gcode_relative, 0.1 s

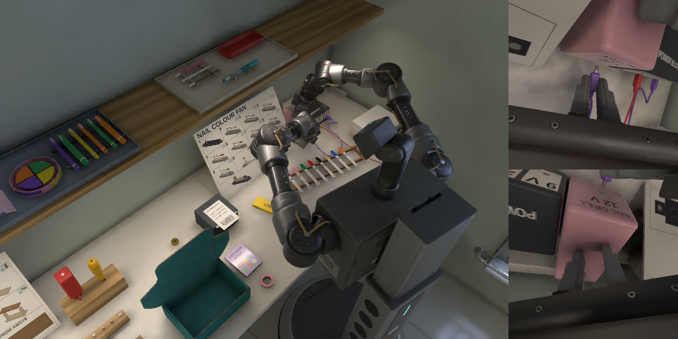R 696 -181 850, 26 24 -93, -69 72 -1, 25. L 614 -195 787, 50 -41 -77, 18 -82 55, 11. Base. Camera -372 702 2030, 57 -36 -74, -54 -84 0

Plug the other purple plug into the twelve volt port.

T1 G91 G1 X0.0 Y-0.6 Z-0.5 A0.0 B0.0 C0.0 S25.7
T2 G91 G1 X2.8 Y0.8 Z0.1 A0.0 B0.0 C0.0 S0.2
